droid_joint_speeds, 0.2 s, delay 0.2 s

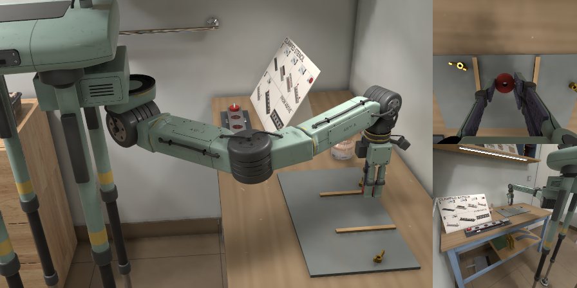R joints 50 91 -82 73 89 -97 -152, 826 -148 85, 0 0 -100, -9 -100 0, 36. Torso joints 614. Base. Camera 307 -1112 809, 10 87 -49, 99 -14 -4

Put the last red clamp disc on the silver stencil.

[-0.01, 0.00, 0.00, -0.01, 0.00, 0.00, -0.01, 0.78, 0.000, 0.000, 0.000, 0.00]
